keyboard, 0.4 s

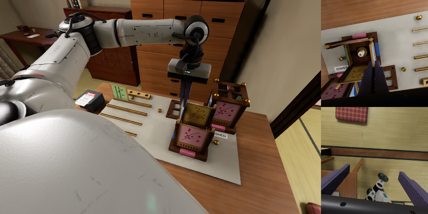R 632 123 -268, 0 100 0, -38 0 -92, 128. L 92 361 390, 0 100 1, -94 0 33, 3. Base. Head 46 45. Camera 624, 0 70 71, 100 0 0

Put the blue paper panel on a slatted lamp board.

L> f69 w1 k1 x3
